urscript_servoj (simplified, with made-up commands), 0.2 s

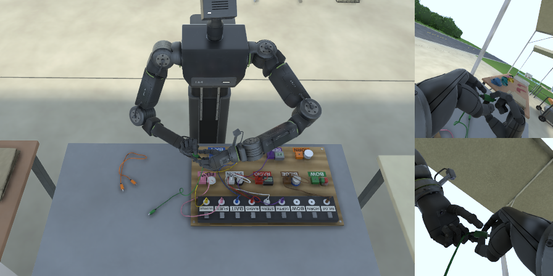R joints 15 25 -47 106 -123 -59 127, 505 -87 333, 95 8 29, -29 -5 96, 3, tips 14 26 90, 15 47 93, 6 37 55, -9 35 49, -18 34 45. L joints 70 34 -78 95 130 -26 16, 504 -73 331, -45 -83 -33, -86 50 -9, 16, tips 13 -19 104, 13 -59 105, 5 -37 65, -9 -34 55, -18 -33 50. Torso joints 813. Base. Camera 1261 -97 1436, -61 4 -79, 4 100 3
right: servoj([0.2581, 0.4405, -0.8152, 1.8540, -2.1402, -1.0363, 2.2123])
right: rq_move(245)
right: set_thumb([0.014, 0.026, 0.090])
right: set_index([0.015, 0.047, 0.093])
right: set_middle([0.006, 0.037, 0.055])
right: set_ring([-0.009, 0.035, 0.049])
right: set_little([-0.018, 0.034, 0.045])
left: servoj([1.2255, 0.5994, -1.3572, 1.6657, 2.2708, -0.4508, 0.2724])
left: rq_move(205)
left: set_thumb([0.013, -0.019, 0.104])
left: set_index([0.013, -0.059, 0.105])
left: set_middle([0.005, -0.037, 0.065])
left: set_ring([-0.009, -0.034, 0.055])
left: set_little([-0.018, -0.033, 0.050])
set_torso([0.813])
set_base([0.000, 0.000, 0.0000])

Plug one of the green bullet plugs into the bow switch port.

right: servoj([0.2595, 0.4383, -0.8157, 1.8516, -2.1413, -1.0380, 2.2134])
right: rq_move(254)
right: set_thumb([0.015, 0.031, 0.087])
right: set_index([0.016, 0.039, 0.088])
right: set_middle([0.006, 0.038, 0.054])
right: set_ring([-0.009, 0.036, 0.047])
right: set_little([-0.018, 0.035, 0.044])
left: servoj([1.2252, 0.5983, -1.3576, 1.6662, 2.2707, -0.4496, 0.2718])
left: set_thumb([0.013, -0.020, 0.104])
left: set_index([0.012, -0.059, 0.106])
left: set_middle([0.005, -0.037, 0.066])
set_base([0.000, 0.000, -0.0001])
